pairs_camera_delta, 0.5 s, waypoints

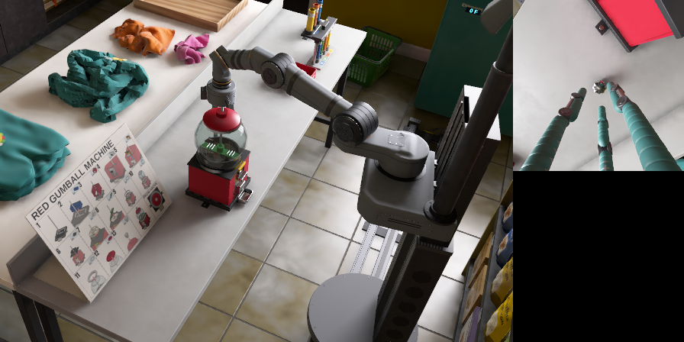R -134 -150 2029, -7 73 67, -41 59 -69, 50. Base. Camera 1362, 8 -73 -68

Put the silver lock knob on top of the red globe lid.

position x=-7 y=+45 z=+40 | base forward=+0 left=+0 turn_left=+0.0
